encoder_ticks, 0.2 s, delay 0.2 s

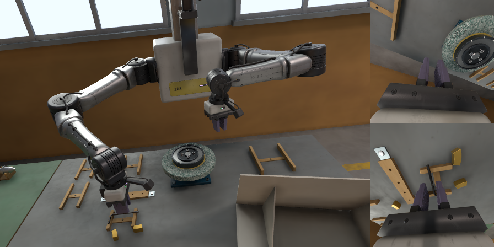R joints 85 48 -97 86 87 -79 133, 581 -315 52, 0 0 -100, 100 -8 0, 20. L joints 101 27 -96 120 98 -85 -75, 400 50 179, 0 0 -100, 21 -98 0, 16. Torso joints 279. Base. Camera 1127 -141 627, -87 8 -49, 14 99 -9
3015,2592,942,3028,3041,1150,3563,20,3193,2351,961,3414,3162,1081,1190,16,279,0,0,2048

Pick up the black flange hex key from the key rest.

2984,2586,944,3012,3038,1177,3554,20,3193,2351,961,3414,3162,1081,1190,16,279,0,0,2048
